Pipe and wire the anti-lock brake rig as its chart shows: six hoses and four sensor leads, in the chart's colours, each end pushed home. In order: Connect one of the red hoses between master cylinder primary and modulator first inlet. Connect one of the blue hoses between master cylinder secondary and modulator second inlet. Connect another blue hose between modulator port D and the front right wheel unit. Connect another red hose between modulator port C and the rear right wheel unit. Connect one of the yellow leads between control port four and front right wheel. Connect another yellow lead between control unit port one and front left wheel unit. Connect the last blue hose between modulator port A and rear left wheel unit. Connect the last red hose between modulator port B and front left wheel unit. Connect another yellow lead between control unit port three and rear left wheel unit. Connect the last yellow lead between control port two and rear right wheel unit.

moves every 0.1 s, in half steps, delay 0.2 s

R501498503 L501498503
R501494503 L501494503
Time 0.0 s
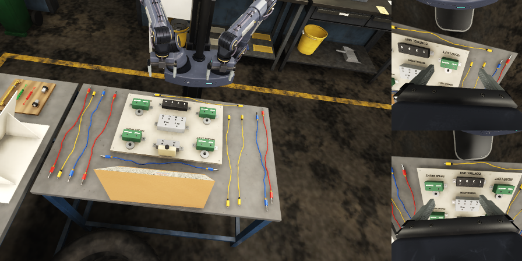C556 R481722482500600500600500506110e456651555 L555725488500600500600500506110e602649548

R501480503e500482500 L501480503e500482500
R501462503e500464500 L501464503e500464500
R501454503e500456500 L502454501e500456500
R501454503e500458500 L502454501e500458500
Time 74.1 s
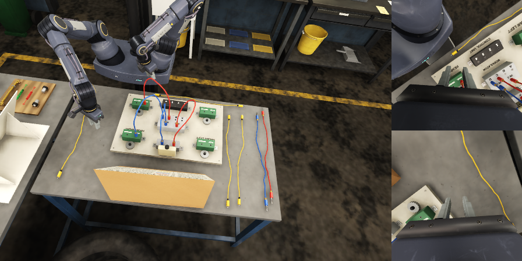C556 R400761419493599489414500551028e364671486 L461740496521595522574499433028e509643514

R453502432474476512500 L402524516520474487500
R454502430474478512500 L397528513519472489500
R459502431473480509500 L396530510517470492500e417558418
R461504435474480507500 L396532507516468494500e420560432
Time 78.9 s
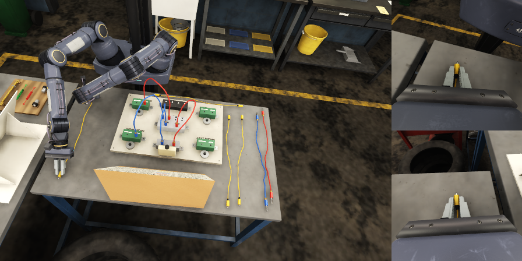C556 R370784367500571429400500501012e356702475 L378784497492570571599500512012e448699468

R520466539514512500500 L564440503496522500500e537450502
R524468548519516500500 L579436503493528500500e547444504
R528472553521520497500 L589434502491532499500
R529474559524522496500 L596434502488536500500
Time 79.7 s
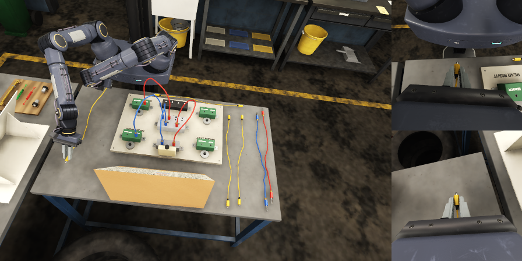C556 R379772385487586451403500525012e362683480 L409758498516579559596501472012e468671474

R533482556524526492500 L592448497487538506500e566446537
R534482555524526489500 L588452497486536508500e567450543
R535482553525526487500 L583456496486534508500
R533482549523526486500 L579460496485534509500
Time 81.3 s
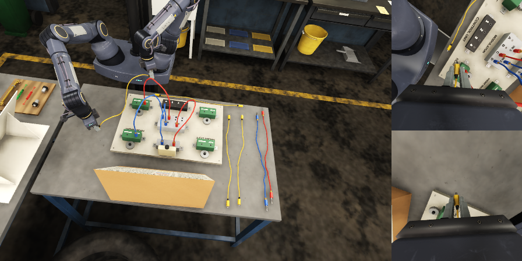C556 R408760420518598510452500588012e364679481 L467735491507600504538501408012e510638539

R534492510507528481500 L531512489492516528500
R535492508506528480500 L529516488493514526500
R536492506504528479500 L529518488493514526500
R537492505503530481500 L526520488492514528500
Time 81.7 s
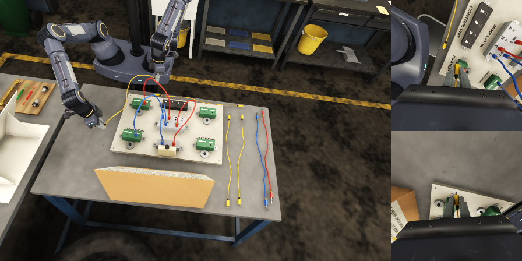C556 R416758422536593510473500596012e360678483 L474737488485599497525501403012e504637552

R537492502501528479500 L525522487494512527500
R537494502501528479500e477504507 L525528487494512527500
R538496500500530481500 L525530487495512530500
R542496498498532480500 L525536487494510532500
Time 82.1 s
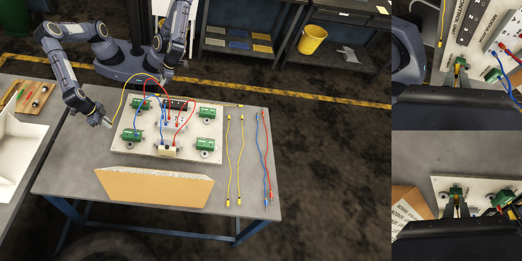C556 R424757423551586502495500600012e356678484 L480743485464593495516501401012e506637546

R543498496497532479500 L523540486494510532500
R539502494496528481500 L519544486497510531500
R537506495495526482500 L515546488496508528500
R532514494497520486500 L507546493498504522500
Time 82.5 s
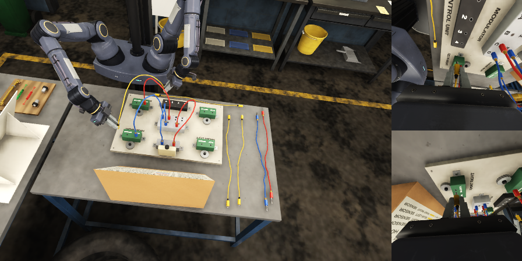C556 R432756422561579490516500599012e354678485 L485750482445583495509500400012e513640534

R525518497496516491500 L500544496499502516500
R518516497497510493500 L496536500499502509500
R510514499 L494524501500502504500e526524481
L495512504
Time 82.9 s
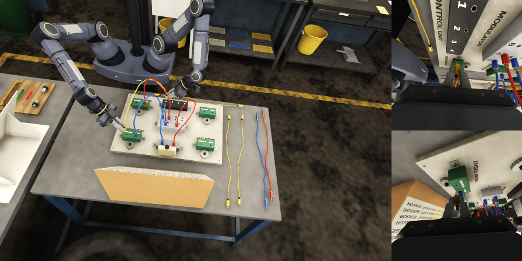C556 R440760420566571476533500594012e354680484 L487761479430571496505500400012e526651518

R499500502 L498502503
hold
hold
hold
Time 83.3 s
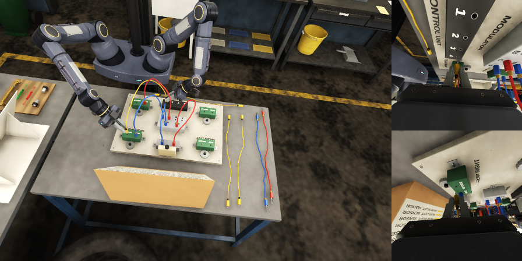C556 R441761420567571476534500594012e355681483 L486764479429571497504500400012e528653517

hold
R496498502
L496498502
R496498502
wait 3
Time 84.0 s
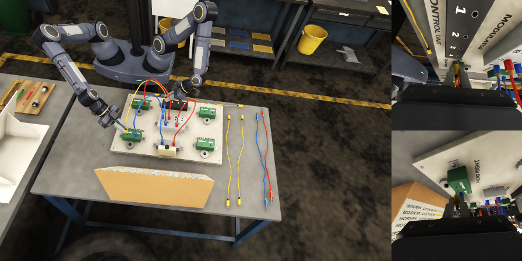C556 R441761420567571476534500594012e354681483 L486764479429571497504500400012e528653517

R499508502 L499508502
R498516503 L499516502
R498516503501502498500 L499516502
R498514503 L501514503
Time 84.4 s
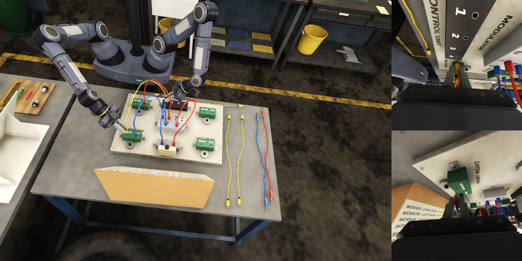C556 R441763420567571476534500594012e354682483 L486766479429570497504500400012e529654516

R499514502500500500500 L499514502
R499516502 L499516502
L499512502
R497510501 L499508502498500499500
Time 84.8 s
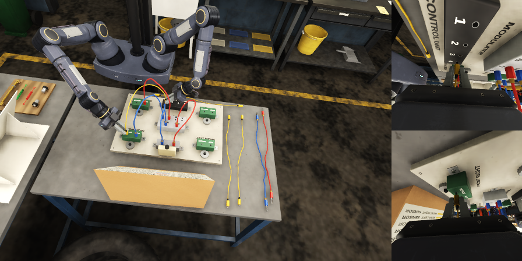C556 R441766420567570476534500594012e354684482 L486768479429570497505500400012e531656514

hold
hold
hold
hold
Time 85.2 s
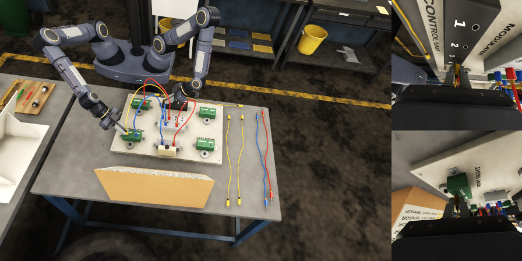C556 R441766420568570476534500594012e353685481 L486769479428570496504499400012e531657514

R497514501 L499512502
R497520501 L499520502
R497524501 L499522502
R497522501 L499518502
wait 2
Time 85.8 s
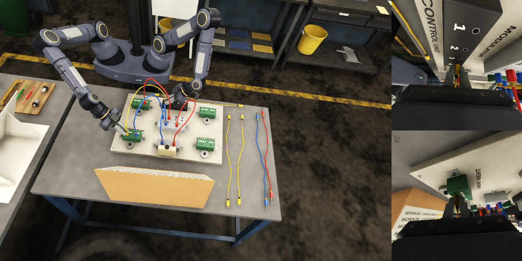C556 R441768420568569476534500594012e353686481 L486770479428569496505499400012e532658513

hold
R497510501 L499510502
R497502501502500504516 L499502502500500496516
R497500501 L499500502
hold
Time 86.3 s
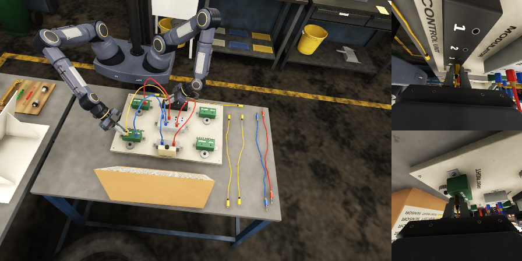C556 R441768420568569476534500594012e353687481 L486770479428569496505499400012e532658513

hold
hold
hold
R497496505
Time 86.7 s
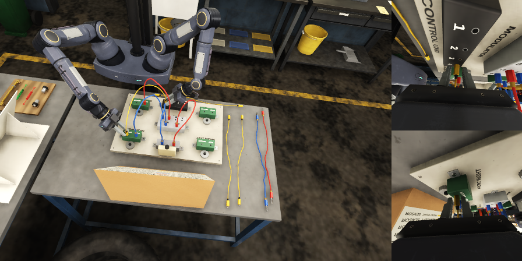C556 R441768420567570476534499594027e354686481 L486770479429570496505499400028e532658513

R489484510499500502500 L503490502501500498500
R479472518501500503500 L508480503500500496500
R467464536504498509500 L513472501499500490500
R457460553505494515500 L516472501500500486500
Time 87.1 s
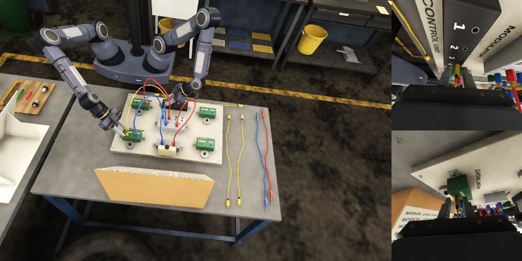C556 R439766421566571476534500594028e352682483 L487769479430571497504500400028e530655515

R449460569507492519500 L519474500501500479500
R444466580508490524500 L520478498503500473500
R445472586509490530500 L521482497502500468500
R445476586510490533500 L521486497502502468500
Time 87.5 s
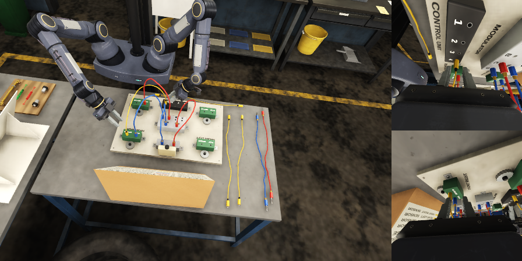C556 R431758431560578481531500595028e351670491 L490764479437578497504499400028e525650520

R447480583509488534500 L521488497502502468500
R449482579509488534500 L521490497501500465500
R453486574507490533500 L521492497501500465500
R454488568507490533500 L518494497501500465500
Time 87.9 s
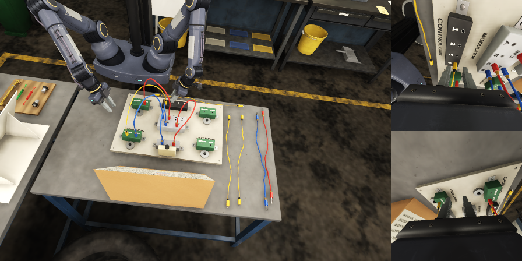C556 R418753451538592491522500597028e355652508 L496760478461592499504500400028e516643526

R458492559508488536500 L518496497501500465500
R462494552506490535500 L517496496501500465500
R469494542506492532500 L517496496502500468500
R473496530503492528500 L513498499501500472500
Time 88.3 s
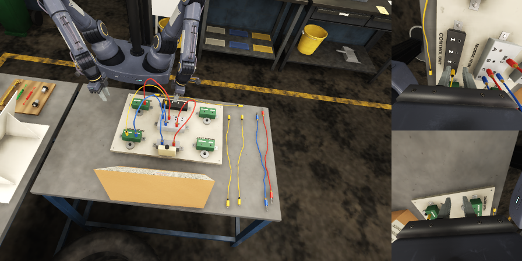C556 R409750464518598497516500599028e358647514 L500759477483599499503500400028e513641528

R481500519502494523500 L510500499500500478500
R488500511501496517500 L506498499499500483500
R494498506502498508500 L502498501
hold
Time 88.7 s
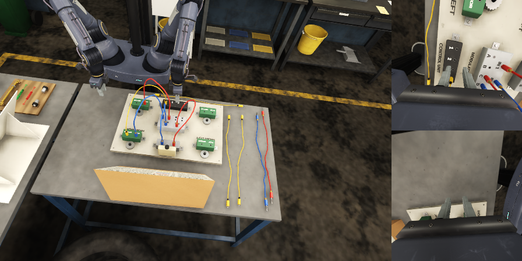C556 R403750470496600500510500599028e364644517 L503759476505600500503499400028e511641526

L501500503
R499500502
hold
hold
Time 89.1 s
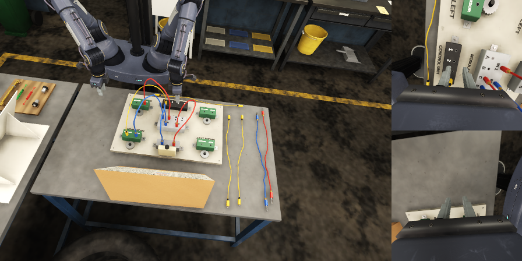C556 R403750471494600501509500600028e364644516 L503759476508600500503500400028e511641526

R501500503
R501502503
hold
hold
hold
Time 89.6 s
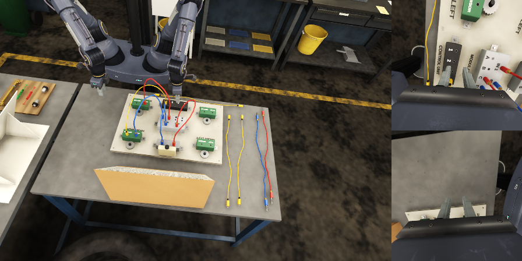C556 R403750471494600501509500600028e364644516 L503759476507600500503500400028e511641526

B499502500
B495507499
B490515497
B485524496
B481532495
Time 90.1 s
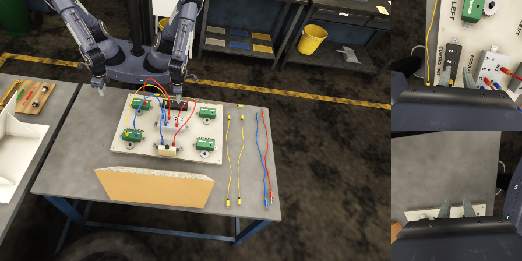C556 R405750472494600501510500600028e367644518 L506759477508600500503500400028e514641527

B477539495
B473544494
B470548493
B467554492
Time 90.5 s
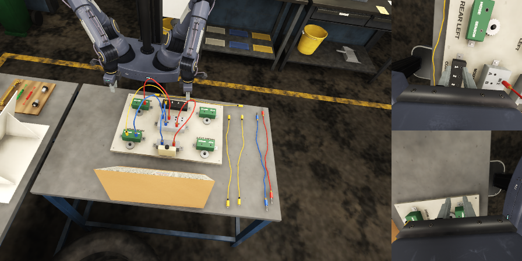C556 R419750479494600501511500599028e379644524 L519759483508600500502500400028e526641532

B466557491
B465558491
B465557491
B464557491
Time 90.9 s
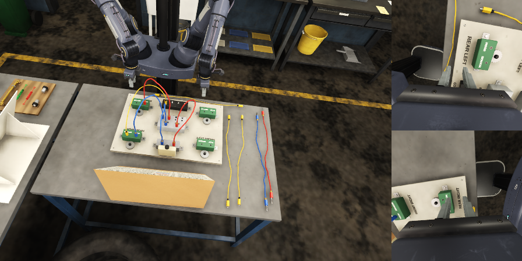C556 R446750493494600501514500599028e409644540 L546759494507600499499499400028e556641543

B466555492
B468552493
B470549493
B474543493
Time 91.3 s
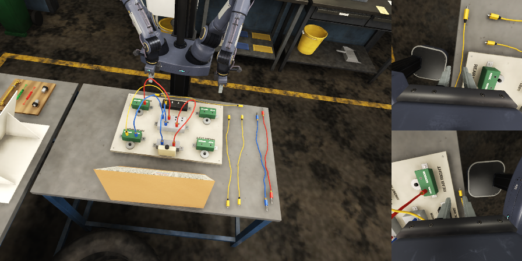C556 R469750505494600501516500599028e434644553 L570759503507600499496500400028e581641552

B478536495
B482529496
B486522497
B492513498
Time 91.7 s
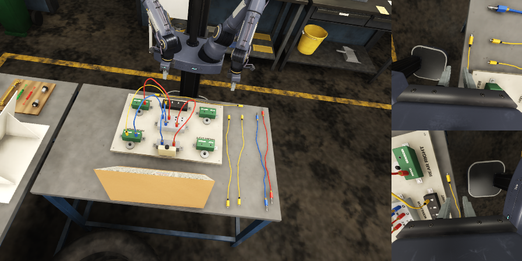C556 R485750511494600501518500598028e448644559 L585759508507600499495500400028e595641556

B497506499
hold
hold
hold
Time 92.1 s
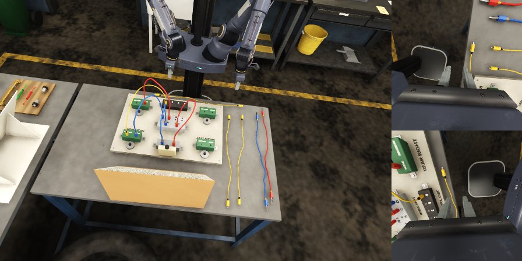C556 R489750514494600501519500598028e455644563 L590759510507600499494500400028e602641558

hold
R495498504500498507500 L503498499500500493500
R489498502502496515500 L506498494500502486500
R486502503503494521500 L510500492500502478500
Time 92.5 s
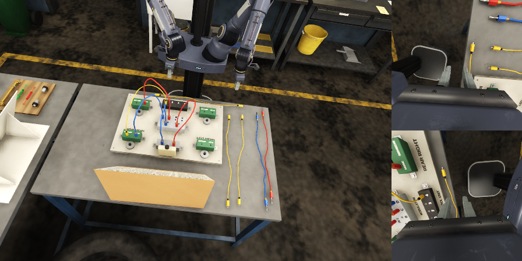C556 R489750514493600501518500598028e455644562 L590759510508600499494500400028e602641558

R481506504503494525500 L513502491498500473500
R475512503504494531500 L515504488496500469500
R472516499505494534500 L517506485497502467500
R471520493505494534500 L519508481497502467500
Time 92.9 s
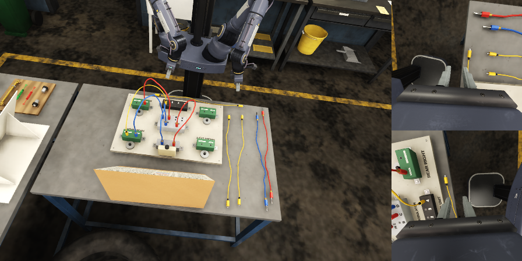C556 R486751514476597503514500599028e460644560 L592759507525597498493500400028e600641554

R470526488503494533500 L518512479495502466500
R467534484502496534500 L520516477497502465500
R465538480503496533500 L519518474497502467500
R467542477504496531500 L517522473498502470500
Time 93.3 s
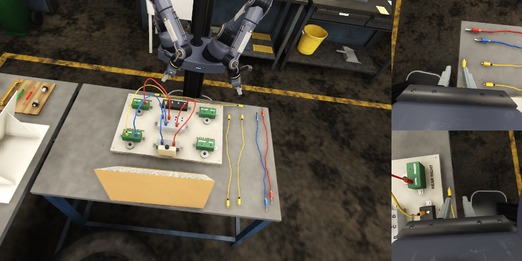C556 R478758511449586505510500600028e472650548 L597763502552585496492500400028e592646538

R472546477502496527500 L518528476497502475500
R479546482500498522500 L513530480497502479500
R484542488500498514500 L509530487498500485500
R490532494499498509500 L504524493498500492500
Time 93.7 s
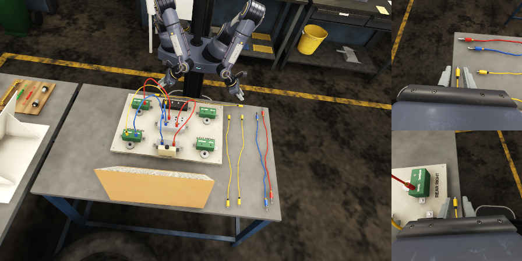C556 R472768506432573505507500600028e482661537 L601769496567574493490500400028e583654524

R494522498 L503518499
L499510502
R499502502 L498502503500500500500
hold
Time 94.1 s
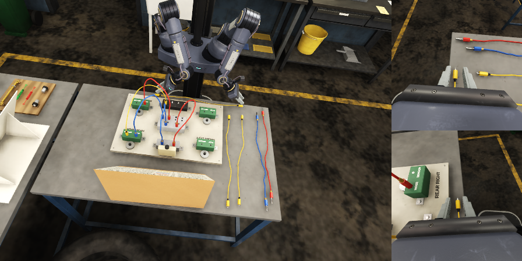C556 R471773505429571504506500600028e485665534 L602773495570571493490500400028e580658519

L499498502
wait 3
R499498502
hold
hold
R500518504 L498518503501500498500
R500536504 L498536503
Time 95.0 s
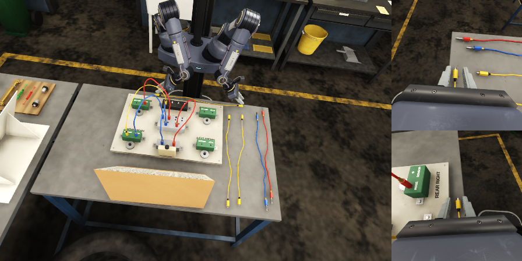C556 R471773504429571504506500600028e485665534 L602773495570571493490500400028e580658519

R498542503 L499540502
R498534503 L501534503
R500526504500500500500 L500524504
R501518503 L498516503
